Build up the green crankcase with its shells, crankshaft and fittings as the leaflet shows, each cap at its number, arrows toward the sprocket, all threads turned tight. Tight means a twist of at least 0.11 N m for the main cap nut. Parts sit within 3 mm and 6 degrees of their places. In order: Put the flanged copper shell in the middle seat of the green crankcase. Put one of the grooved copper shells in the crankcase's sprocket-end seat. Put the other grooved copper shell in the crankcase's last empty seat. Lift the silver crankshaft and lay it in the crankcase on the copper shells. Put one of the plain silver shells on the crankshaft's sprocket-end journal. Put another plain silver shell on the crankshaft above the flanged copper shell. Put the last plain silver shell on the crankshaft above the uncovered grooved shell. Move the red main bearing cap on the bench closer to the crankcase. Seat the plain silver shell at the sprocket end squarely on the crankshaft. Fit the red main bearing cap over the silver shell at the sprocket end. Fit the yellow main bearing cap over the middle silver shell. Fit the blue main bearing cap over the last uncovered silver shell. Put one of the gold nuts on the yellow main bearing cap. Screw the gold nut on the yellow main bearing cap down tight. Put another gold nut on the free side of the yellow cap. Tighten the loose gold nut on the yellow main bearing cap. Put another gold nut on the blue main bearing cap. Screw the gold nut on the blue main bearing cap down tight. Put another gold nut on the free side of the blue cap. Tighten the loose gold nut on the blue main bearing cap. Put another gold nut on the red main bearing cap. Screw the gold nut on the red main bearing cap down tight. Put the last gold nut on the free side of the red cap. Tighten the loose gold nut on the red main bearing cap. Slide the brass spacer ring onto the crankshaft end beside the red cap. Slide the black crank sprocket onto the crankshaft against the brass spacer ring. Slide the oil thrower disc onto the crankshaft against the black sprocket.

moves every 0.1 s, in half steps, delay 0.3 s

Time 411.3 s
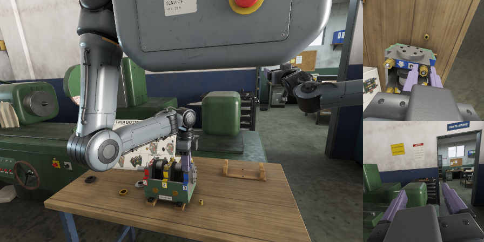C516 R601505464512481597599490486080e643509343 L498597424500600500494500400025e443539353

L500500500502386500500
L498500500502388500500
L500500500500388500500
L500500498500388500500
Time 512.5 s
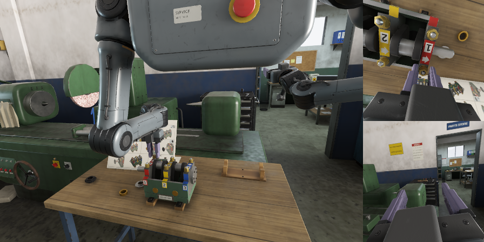C516 R606505476513481597598490485080e647510354 L461598456500600500403500525025e446541373

L500500500500506500500
L500500500500544500500
L500500500500586500500
L500500500500604500500
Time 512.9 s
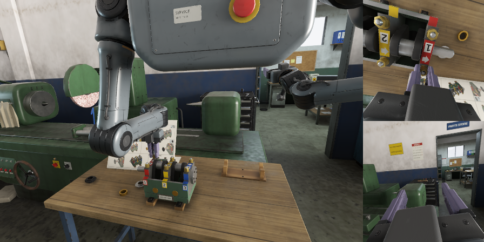C516 R606505476513481597598490485080e647510354 L461598456500600500403500525016e446541373

L500500500500606500500
L500500500498606500500
L500500500498606500500
L500500500498606500500
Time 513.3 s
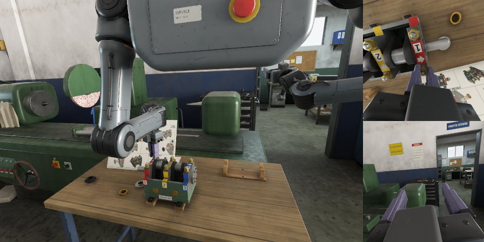C516 R606505476513481597598490485080e647510354 L461598456500600500430500572016e449541370

L500500500498606500500
L500500500498604500500
L500500500498604500500
L500500500498606500500
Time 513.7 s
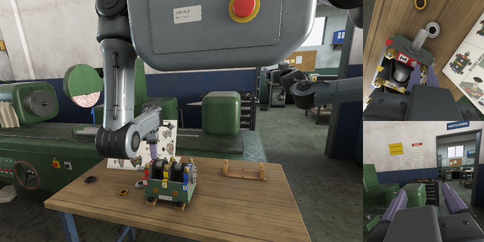C516 R606505476513481597598490485080e647510354 L461598456500600500515500599016e455541366

L500500498498606500500
L500500498498606500500
L500500498498606500500
L500500498498606500500
